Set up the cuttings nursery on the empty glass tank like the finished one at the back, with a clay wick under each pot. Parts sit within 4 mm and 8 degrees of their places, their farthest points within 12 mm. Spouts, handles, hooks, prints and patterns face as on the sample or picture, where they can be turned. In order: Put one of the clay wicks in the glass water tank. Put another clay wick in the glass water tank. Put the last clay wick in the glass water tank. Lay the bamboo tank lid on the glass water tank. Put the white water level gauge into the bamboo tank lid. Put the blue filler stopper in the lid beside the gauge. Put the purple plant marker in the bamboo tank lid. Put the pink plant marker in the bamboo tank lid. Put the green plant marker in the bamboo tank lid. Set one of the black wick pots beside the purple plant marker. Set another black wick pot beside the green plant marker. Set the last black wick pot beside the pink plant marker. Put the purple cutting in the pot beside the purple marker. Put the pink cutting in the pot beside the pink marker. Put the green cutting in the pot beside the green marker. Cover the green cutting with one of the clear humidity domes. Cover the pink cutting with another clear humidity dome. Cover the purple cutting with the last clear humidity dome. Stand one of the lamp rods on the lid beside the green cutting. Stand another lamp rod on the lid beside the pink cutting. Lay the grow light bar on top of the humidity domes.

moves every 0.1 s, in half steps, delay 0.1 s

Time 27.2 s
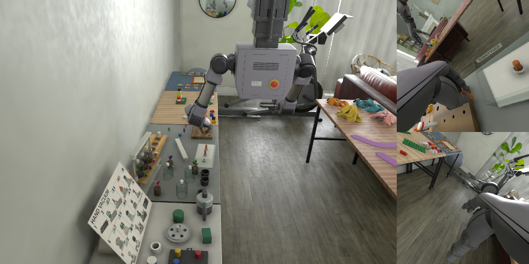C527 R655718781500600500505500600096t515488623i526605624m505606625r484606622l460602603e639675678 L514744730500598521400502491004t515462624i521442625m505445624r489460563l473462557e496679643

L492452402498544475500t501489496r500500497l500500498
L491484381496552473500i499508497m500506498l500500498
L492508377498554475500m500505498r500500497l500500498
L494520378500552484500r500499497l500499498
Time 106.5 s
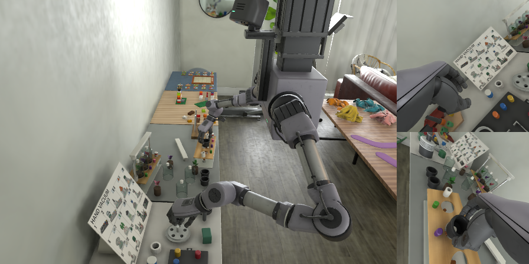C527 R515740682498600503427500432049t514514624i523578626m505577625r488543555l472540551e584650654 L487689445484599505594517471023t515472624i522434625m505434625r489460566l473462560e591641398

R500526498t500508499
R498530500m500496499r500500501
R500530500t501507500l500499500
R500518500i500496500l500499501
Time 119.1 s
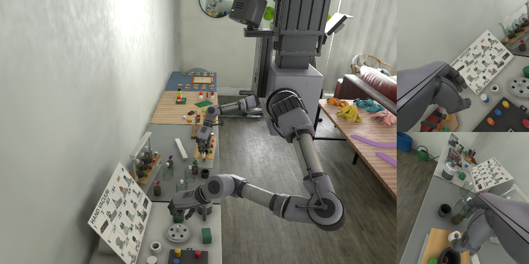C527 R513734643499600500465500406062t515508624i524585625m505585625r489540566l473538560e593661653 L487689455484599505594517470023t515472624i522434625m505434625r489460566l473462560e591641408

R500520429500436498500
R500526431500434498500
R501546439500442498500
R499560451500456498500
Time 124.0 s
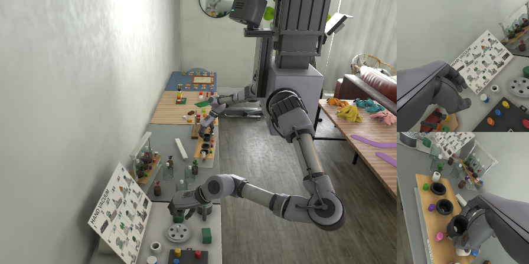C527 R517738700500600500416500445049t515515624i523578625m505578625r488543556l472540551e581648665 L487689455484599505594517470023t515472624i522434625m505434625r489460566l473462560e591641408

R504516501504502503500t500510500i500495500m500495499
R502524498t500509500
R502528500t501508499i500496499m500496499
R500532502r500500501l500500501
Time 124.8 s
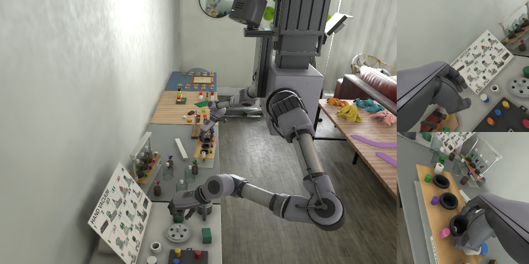C527 R517747701499600502416500446050t515514624i523579625m505579625r488543557l472539552e574653660 L487689455484599505594517470023t515472624i522434625m505434625r489460566l473462560e591641408

Rr500499501l500500501
R500500500r500500501
Rl500500501
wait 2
Ri500497500m500497500
Rt500502500i500499500m500499500
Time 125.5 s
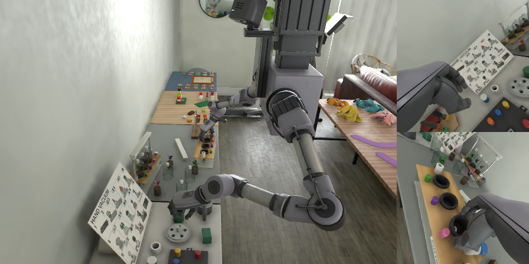C527 R517747701499600502416500446050t515514625i523579625m505579625r488542558l472539553e574653660 L487689455484599505594517470023t515472624i522434625m505434625r489460566l473462560e591641408

Rt500499500i500501500m500501500
hold
Rt500499500i500501500m500501500
Rt500499500i500501500m500501500
Rt500498500i500502500m500502500
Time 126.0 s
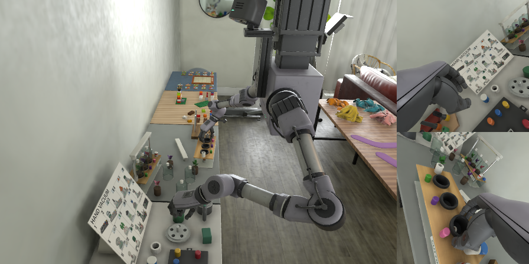C527 R517747701499600502416500446054t515512625i524581625m505581625r488542558l472539553e574653660 L487689455484599505594517470023t515472624i522434625m505434625r489460566l473462560e591641408

Rt500497500i500502500
Rt500499500m500501500
R498486498500502500500t500497500i500504500m500504500r500500501
R493468493500504500500r500499504l500499503
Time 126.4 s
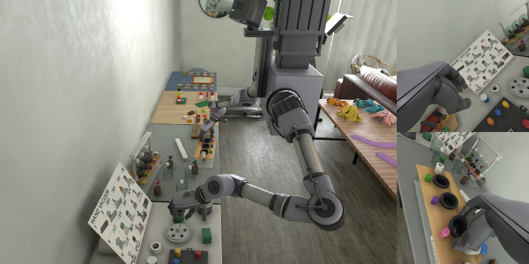C527 R517745700499600502415500447059t515510625i524584625m505584625r488542559l472539553e576653661 L487689455484599505594517470023t515472624i522434625m505434625r489460566l473462560e591641408

R475464476500520498500r500499505l500499504
R448470452500540500500r500499505l500499504
R433480432500552500500r500499504l500499503
R428488429498556502500l500499502
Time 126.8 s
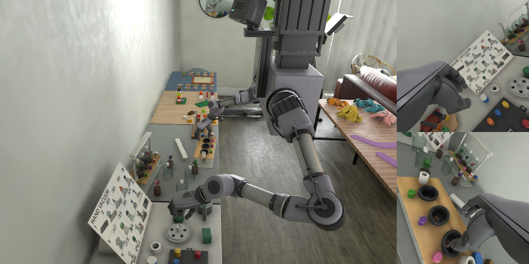C527 R508739692501600502405502470062t515508625i524585625m505585625r489541564l473538558e590651663 L487689455484599505594517470023t515472624i522434625m505434625r489460566l473462560e591641408

R425492430497556504500t500502500i500498500m500497500l500500502
R424492428500558502500t500504500i500495500m500495500r500500501l500500501
R421494430502558500500t500504500m500495500
R416494425502564502500t500504500i500495500m500495500
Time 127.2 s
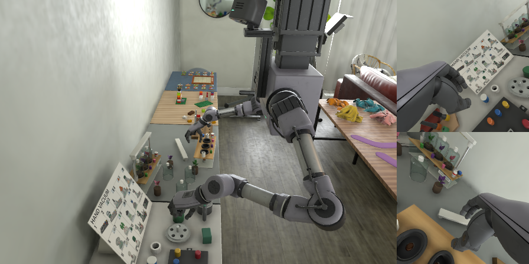C527 R492737676501600501401501512055t515511625i524581625m505581625r489540566l473538560e589666648 L487689455484599505594517470023t515472624i522434625m505434625r489460566l473462560e591641408

R411492420502568502500t500504500i500495500m500495500
R409492418500570500500t500504500
R407494416500570500500t500504500
R411494418502568500500i500498500m500498500r500500499
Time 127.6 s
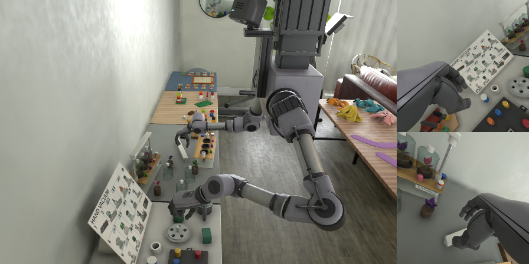C527 R470735657500600500423500564045t515516625i523577625m505576625r489540566l473538560e570680622 L487689454484599505594517470023t515472624i522434625m505434625r489460566l473462560e591641408

R418496423500562498500t501500500i500499500m500500499r500499500
R436504440500548498500t500501500m500501500r500500501
R461518462502528500500m500501500r500500501
R486520484502512500500
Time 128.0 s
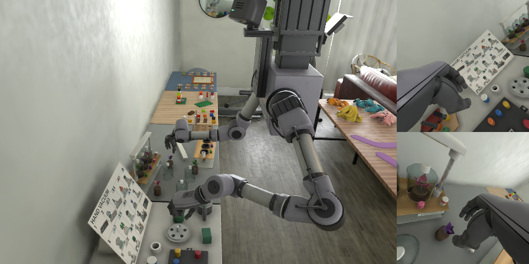C527 R459737646500600500446500584044t515517625i523576625m505577625r489540567l473538560e551678605 L487689455484599505594517470023t515472624i522434625m505434625r489460566l473462560e591641408

R497512495
hold
hold
hold
hold
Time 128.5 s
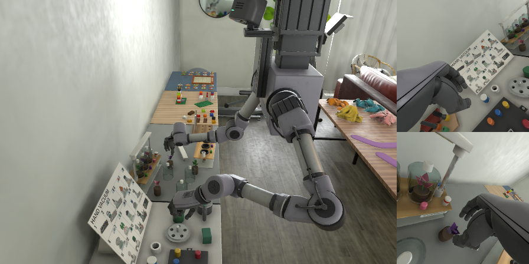C527 R458738646500600500447500585044t515517625i523576625m505577625r489540567l473538560e550678604 L487689455484599505594517470023t515472624i522434625m505434625r489460566l473462560e591641408

R500520500
R498542500498500500500
R498558500
R498564500
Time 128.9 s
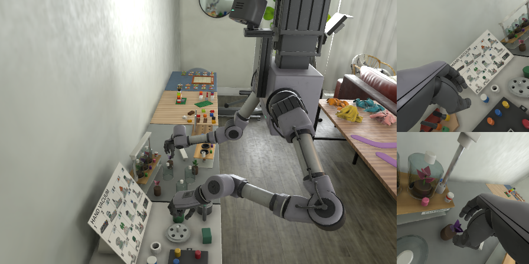C527 R458746646500600500447501585044t515517625i523576625m505577625r489540567l473538560e548677604 L487689455484599505594517470023t515472624i522434625m505434625r489460566l473462560e591641408

R500562500
R500554500t500502500i500498500m500498500
R500530500t500505500i500495500m500495500
R500512498t500505500
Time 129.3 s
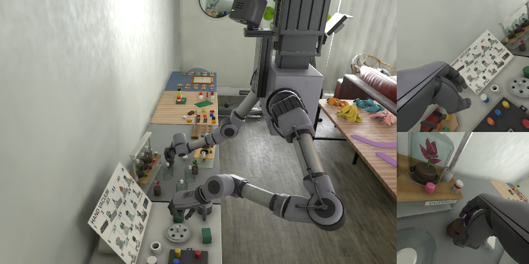C527 R458757646500600499447501585040t515519625i523574625m505575625r489540567l473538560e542674604 L487689455484599505594517470023t515472624i522434625m505434625r489460566l473462560e591641408

Rt500505500i500495500m500495500
Rt500505500i500499500m500495500
Rt500500499m500495500
Rt501505499i500497499m500499499r500500499
Rt501507498i500496499m500499499r500500497l500500498
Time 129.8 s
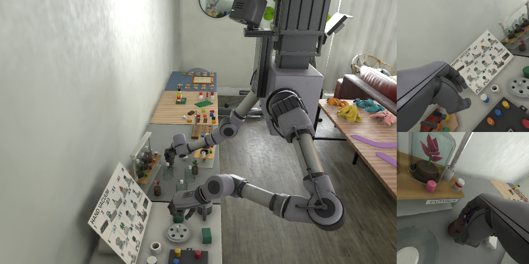C527 R458757646500600500447500585035t515521625i523572626m505570626r489540567l473538560e542674604 L487689455484599505594517470023t515472624i522434625m505434625r489460566l473462560e591641408

Rt500506499i500498499m500500499
R500498502i500498500m500499500r500500497l500500497
R500494502i500497500m500498500r500500497
R500480502l500500498
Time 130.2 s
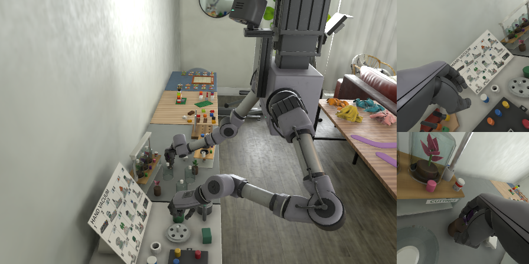C527 R458757646500600499447500585033t515523624i523571625m505571625r489540563l473538557e543674604 L487689455484599505594517470023t515472624i522434625m505434625r489460566l473462560e591641408

R504462503502500500500m500497499r500501498l500501498
R517438509506502503500t501505500r500501498
R532418519509504505500i500497499l500501498
R558424533515504508500t501506499r500501498
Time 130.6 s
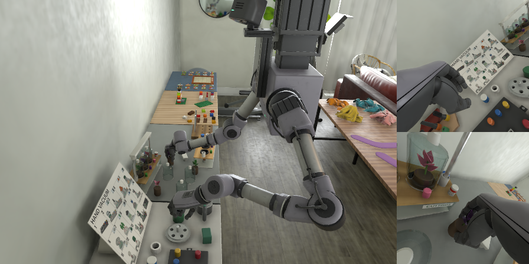C527 R462744648498600503448496585032t515523624i523570625m505570625r488541560l473539554e553679605 L487689455484599505594517470023t515472624i522434625m505434625r489460566l473462560e591641408

R578442548521506511500t500507498i500496499m500497499
R593468554521508511500t500508498m500496499l500501499
R595482558517508511500t500507499r500500499
R598486563511508506500
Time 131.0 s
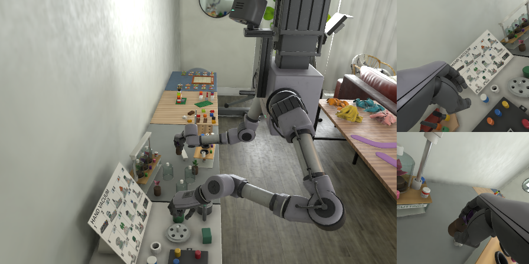C527 R480735659490598517453480586030t515524624i523570625m505570625r488542559l472540553e576683611 L487689455484599505594517470023t515472624i522434625m505434625r489460566l473462560e591641408

R598486563502508500500
R594486564490508497500
R593486566483508491500
R590486564479506489500
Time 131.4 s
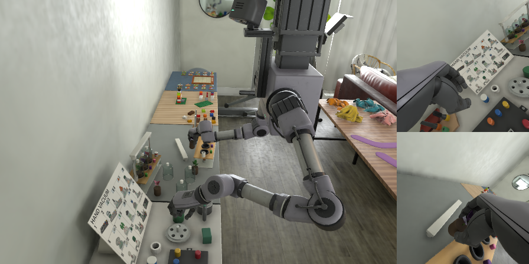C527 R499733671492599515458483589030t515525624i522569625m505569625r488542558l472540553e595677628 L487689455484599505594517470023t515472624i522434625m505434625r489460566l473462560e591641408

R582490559477506489500
R559504541483506489500
R531518523489504494500
R511518506
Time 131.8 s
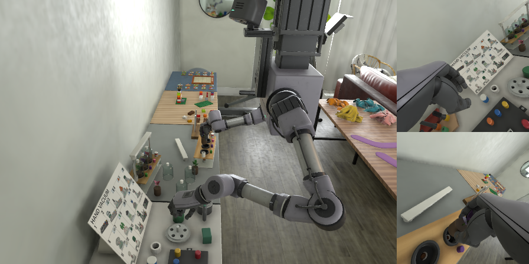C527 R514733682499600500461500592029t515525624i522569625m505569625r488542558l472540553e604667644 L487689455484599505594517470023t515472624i522434625m505434625r489460566l473462560e591641408

hold
hold
R498500500
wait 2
R500506500
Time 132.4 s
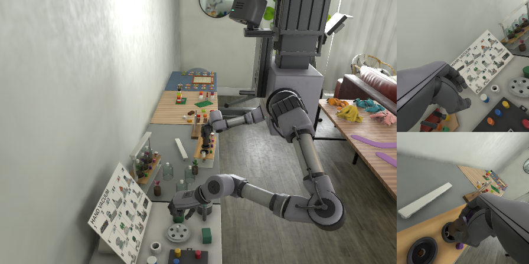C527 R515734682500600500461500592029t515525624i522569625m505569625r488542558l472540553e604667644 L487689455484599505594517470023t515472624i522434625m505434625r489460566l473462560e591641408

R498512498498500502500
R498518498
R500522500t501505499m500498499
R500526500
